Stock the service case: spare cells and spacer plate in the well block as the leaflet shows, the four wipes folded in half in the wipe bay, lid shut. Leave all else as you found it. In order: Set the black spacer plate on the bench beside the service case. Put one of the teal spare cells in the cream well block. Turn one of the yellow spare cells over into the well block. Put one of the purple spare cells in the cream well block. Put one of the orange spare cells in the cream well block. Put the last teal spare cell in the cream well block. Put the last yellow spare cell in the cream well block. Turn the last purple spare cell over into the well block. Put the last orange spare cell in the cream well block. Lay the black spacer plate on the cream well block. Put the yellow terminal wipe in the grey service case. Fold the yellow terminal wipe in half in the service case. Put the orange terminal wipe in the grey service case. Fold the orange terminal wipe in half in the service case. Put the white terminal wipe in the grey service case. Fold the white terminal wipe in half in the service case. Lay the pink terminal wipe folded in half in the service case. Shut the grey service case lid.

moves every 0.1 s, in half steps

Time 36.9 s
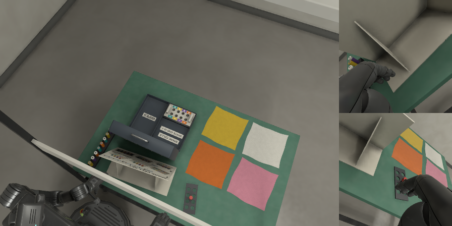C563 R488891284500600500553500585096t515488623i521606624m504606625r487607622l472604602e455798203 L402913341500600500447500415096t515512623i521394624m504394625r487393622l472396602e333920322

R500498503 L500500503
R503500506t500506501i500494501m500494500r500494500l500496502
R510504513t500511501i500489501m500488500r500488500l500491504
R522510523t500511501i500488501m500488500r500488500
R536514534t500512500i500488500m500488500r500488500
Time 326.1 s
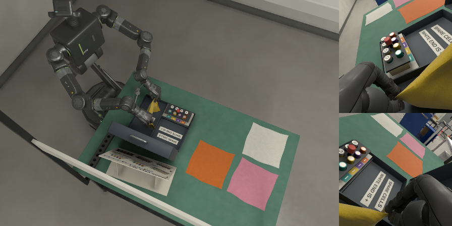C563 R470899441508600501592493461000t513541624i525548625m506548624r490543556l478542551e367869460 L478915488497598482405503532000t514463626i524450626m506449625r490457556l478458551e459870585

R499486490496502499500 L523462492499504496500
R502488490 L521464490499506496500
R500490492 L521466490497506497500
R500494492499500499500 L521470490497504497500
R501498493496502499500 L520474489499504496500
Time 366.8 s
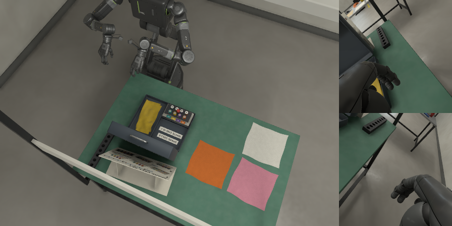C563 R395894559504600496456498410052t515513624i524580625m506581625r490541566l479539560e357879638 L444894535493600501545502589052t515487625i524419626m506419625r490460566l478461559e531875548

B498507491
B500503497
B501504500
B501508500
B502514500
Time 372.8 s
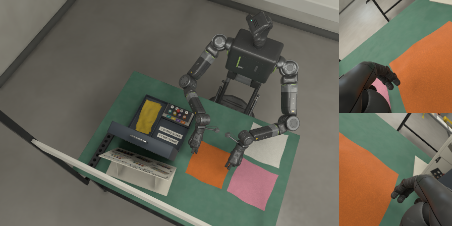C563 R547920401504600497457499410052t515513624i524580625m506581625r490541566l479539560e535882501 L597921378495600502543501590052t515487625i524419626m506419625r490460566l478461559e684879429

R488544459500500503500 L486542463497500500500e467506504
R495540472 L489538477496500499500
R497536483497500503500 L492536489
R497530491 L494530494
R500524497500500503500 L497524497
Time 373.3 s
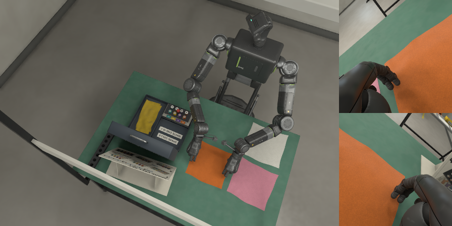C563 R545932394502600497457498410052t515513624i524580625m506581625r490541566l479539560e542883496 L594932371497600500543501590052t515487625i524419626m506419625r490460566l478461559e677881430

R501518499 L497516500
R500510500500500500500 L499508501
R500506503 L500504500
L501504501
hold
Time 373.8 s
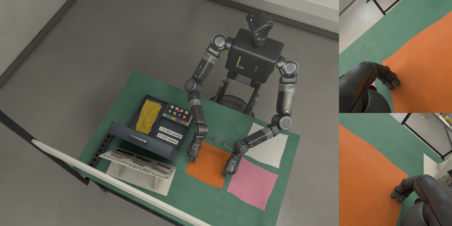C563 R545934393502600498457498410052t515514624i524580625m506581625r490541566l479539560e543883495 L594934371496600500543501590053t515487624i524419626m506419625r490460566l478461559e676882431

Rm500499500
Lt500499500
hold
Rt500503500i500497500m500497500 Lt500495500i500503500m500503500
Rt500508500i500491500m500492500 L501504501t500490500i500508500m500508500
Rt500512500i500488500m500488500 Lt500488500i500513500m500512500
Rt500512500i500488500m500488500 Lt501500500i500513500m500512500
R500504500t500499500i500489500m500487500 Lm500512500
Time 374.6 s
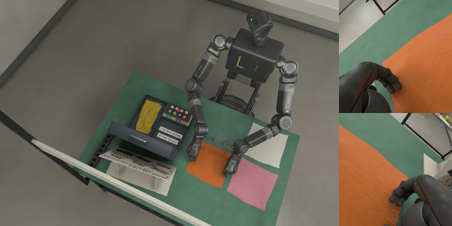C563 R545934394502600498457499409037t515518625i524569625m506571626r490541566l479539560e543883495 L594934371496600500543501590039t514485625i524431626m506430625r490460566l478461559e676882431

Rt501510498i499496499m500496498r500500499l500500499 Li499507500m500505500
Rt502522495i499493497m500493496r500500497l500500497 Lm500505500
Rt503532492i498490496m500490495l501500497 Lt501488499i499505498m500503498r500500499l500500499
Rm500492497r500500497 Lt502477497i499509497m500508497r500500497l501500497
Rt501515495i499493498m500493498r500500497l501501498 Lt503469494i498512496m500511495
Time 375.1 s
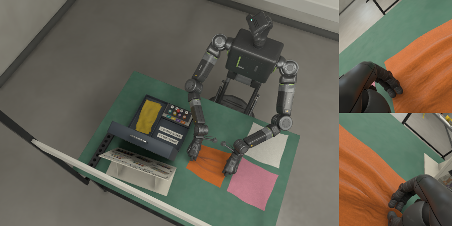C563 R545935393502600498457499409002t517541619i522557622m506559622r490541563l479539557e543883495 L594934371497600500543501590029t514484624i523441624m506439624r490460565l478461558e676882431

Rt501508497i499494499m499494499l501501498 Lt503471494i499510497r500500497l501499497
Rt501509497r500500497l500500498 Lt502480494i499509497m499509497r500500497l501499497
Rt501510497i499493499m500493499r500500497l500500498 Li499508498m499506499r500500497
Rt501510497l500500498 Lt500491497m500505500r500500497l500500498
Rt500507498i500494499m500495499r500501497l500501498 Lt500494498i499507499m500503501r500500497l500500498
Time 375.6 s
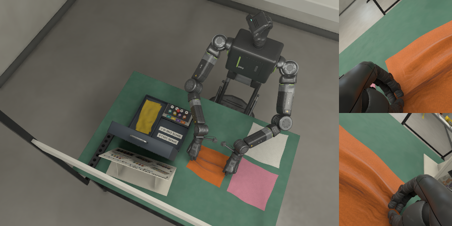C563 R545934393502600497457498410000t517541620i522556623m506556623r490540559l479540554e543883495 L594935370496600500543502590000t517462621i522448623m505450621r490460560l479460554e676882431

Rt500503500i500495500m500497500l500501498 Lt499497500i500506500m500501502l500500498
Rt499500501i500497500m500498500r500501498 Lt499499501i500505500r500499497l500499498
Rt499502500i500496499m500497499r500501498l500501499 Lt499497500i499506499m500501501
Rt500504500i500495499m500497499l500501499 Lt499495499i499507498m500503500
Rt500504499r499501499 Lr499499499l500499499
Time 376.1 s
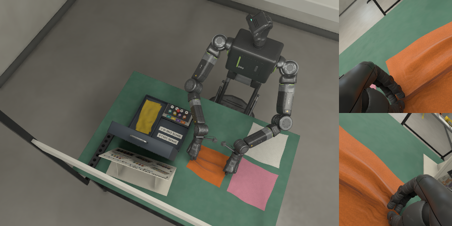C563 R545934393502600497457498410000t516540622i523555624m506555624r490542557l478541551e543883495 L594934370496600500543502590000t516464623i523450625m505452623r490459557l479459552e676882431

Rm500497499r499501499
Rt500505499m500496499 Lt500493498i498506498r499498499
Lm500503499
Ri499495499
R501504504t500506498i499494498m499496498 L501504504
R501502504m499495498 L501502504t500492498
R503500503 L501498504501500501500
R503496503 L501494504i499506498
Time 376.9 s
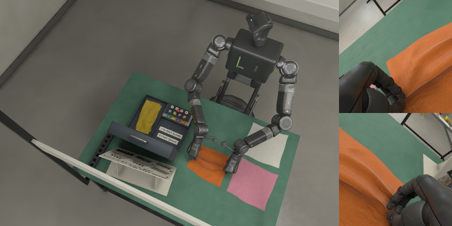C563 R545934393502600497457498410000t516539623i524554625m506554624r489543556l478542551e543883495 L594934371495600500542502591000t516465623i523452625m506453624r490457556l478458551e676882431

R503492503t500507498 L501490504503500503500m500503499
R501486501 L500484503t500492498
R501478501 L499478501t500491498i498506498m500504499
R501474501e492486497 L499474501500500503500t500490497
R501470501 L500470503
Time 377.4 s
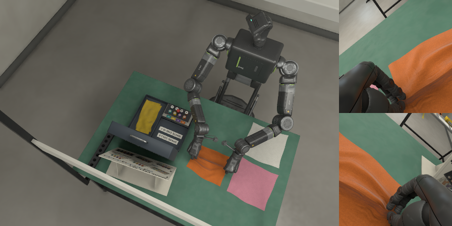C563 R546930393502600498457499410000t516539623i524553625m506553624r489543556l478542551e542882495 L593930371493600501542502591000t516465624i524453625m506453625r490457556l478458551e677881430

R501464501 L500466503501500501500m500505498
R500462503 L500462503501500501500t500490497
R501458504 L501458504
R501454504 L503452503t500489497
R504448504 L504448504e507478487
